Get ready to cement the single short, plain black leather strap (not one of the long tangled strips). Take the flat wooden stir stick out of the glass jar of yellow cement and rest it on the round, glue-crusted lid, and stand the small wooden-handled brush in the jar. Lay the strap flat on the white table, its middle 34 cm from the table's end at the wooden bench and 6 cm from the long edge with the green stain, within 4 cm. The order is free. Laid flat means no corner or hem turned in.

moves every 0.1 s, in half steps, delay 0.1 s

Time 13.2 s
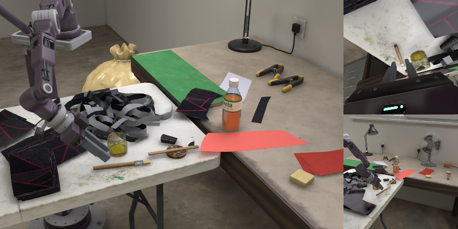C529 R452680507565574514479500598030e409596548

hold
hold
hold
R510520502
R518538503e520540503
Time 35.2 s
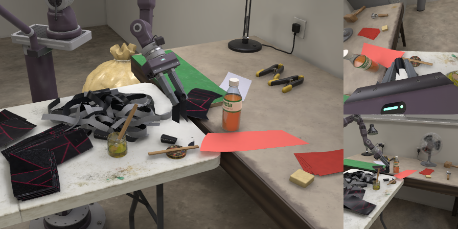C529 R504657543547572450426502433028e472559614

R424502414504518503500e469494426
R422500413502518502500e465494426
R422500415501518504500
R422500415503520505500
R420504415503520505500
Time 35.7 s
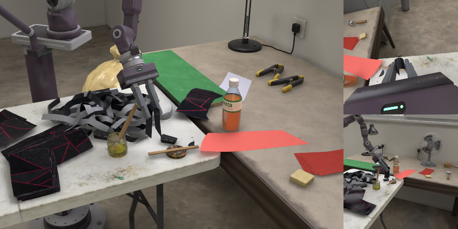C529 R484658521536575445416501446028e465558596

R419512421502516502500
R420524431502514502500
R423542450
R428558469500506502500
R448558484
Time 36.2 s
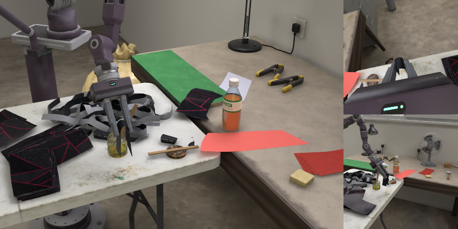C529 R463663503527577443409500458028e455562579

R467548493
R484540498
R492534499500500500514
R498520500
hold
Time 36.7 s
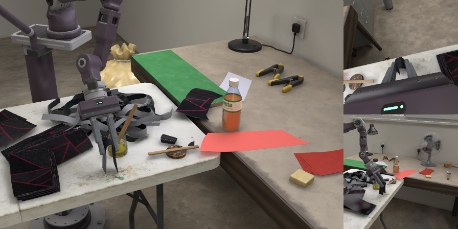C529 R455675500526577442409500459028e454573573

hold
hold
R500500500500500500497
hold
hold
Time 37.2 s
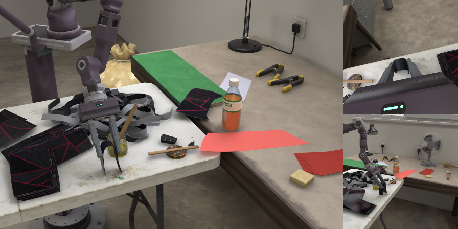C529 R455676500526577442409500459043e455574573

R500500500500500500496
R500500500500500500509
hold
hold
hold
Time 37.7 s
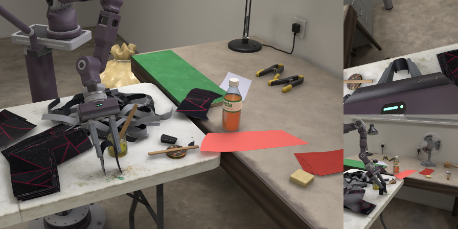C529 R455676500526577442409500459043e455574573

hold
R500500500500500500512
hold
R500502500500500500510
R500504500
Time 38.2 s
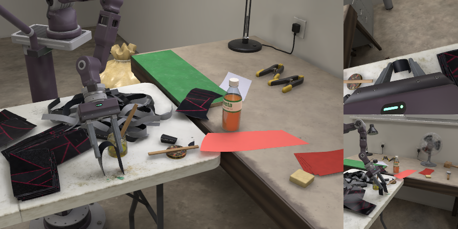C529 R455676500526577442409500459054e455574573

R500506500500500500512
R500508500e497502495
R500508500500500500516
R500506500
R500506500
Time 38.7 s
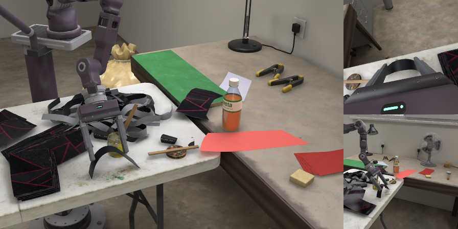C529 R455677500526577442409500459092e454575572

hold
hold
hold
R500476500
R500450500
